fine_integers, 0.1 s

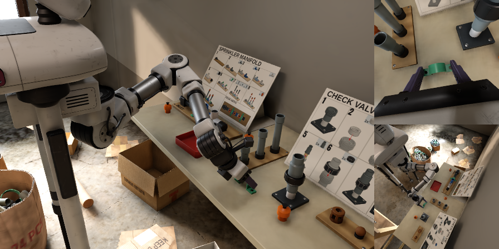R 635 -229 32, 64 -1 -77, -1 -100 0, 66. Base. Camera 38 -832 664, 47 75 -47, 85 -52 1
63514,-22908,3151,29471,-208,10701,6554,0,0,0

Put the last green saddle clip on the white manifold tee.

63620,-22938,2954,29467,-210,10706,6554,-2,2,-1
